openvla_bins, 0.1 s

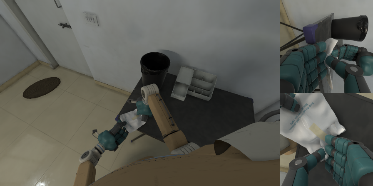R 31 146 833, -7 57 82, 14 -81 57, 0, tips 0 -13 181, 43 6 184, 14 6 184, -14 6 184, -43 6 184. L -108 213 805, 59 -51 62, 13 -70 -70, 0, tips 0 11 180, 43 -10 184, 14 -10 184, -14 -10 184, -43 -10 184. Camera 1552, 0 -59 -81

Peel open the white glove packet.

130 127 128 128 128 128 0 128 128 128 128 128 128 128 128 128 128 128 128 128 128 128 128 128 128 128 128 128 0 128 128 128 128 128 128 128 128 128 128 128 128 128 128 128
